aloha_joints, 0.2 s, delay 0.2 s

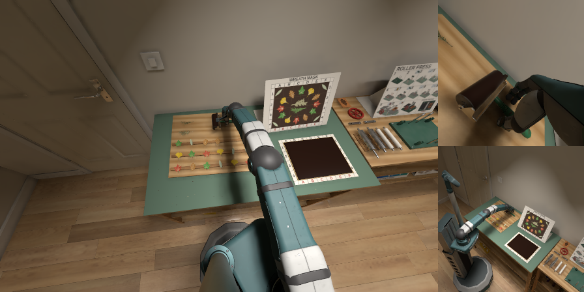R joints -68 78 40 25 1, 341 733 31, -1 0 -100, 39 92 0, 40, tips 15 19 125, 24 74 125, 6 74 125. Torso joints 653. Base. Head 58 60. Camera -25 230 788, 27 42 -87, 85 -53 0
[-1.185, 1.360, 0.696, 0.439, 0.013, 0.42, 0.015, 0.019, 0.125, 0.024, 0.074, 0.125, 0.006, 0.074, 0.125, 0.653, 0.000, 0.000, 0.000, 1.012, 1.047]

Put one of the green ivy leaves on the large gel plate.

[-1.185, 1.314, 0.727, 0.455, 0.013, 0.43, 0.016, 0.019, 0.125, 0.024, 0.075, 0.125, 0.006, 0.075, 0.125, 0.653, 0.000, 0.000, 0.000, 1.010, 1.047]
